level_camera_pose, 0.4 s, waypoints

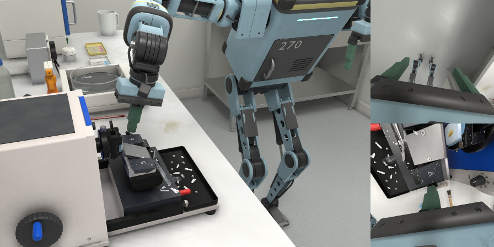R -124 470 789, -24 97 -10, -91 -26 -34, 0. L 538 362 1007, 0 100 0, -94 0 -35, 110. Camera 615, 1 50 87, 100 -3 0
R469617447476597490409474466000 L634590502500600500406500465110

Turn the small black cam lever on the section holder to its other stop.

R466619446476597490409474467000
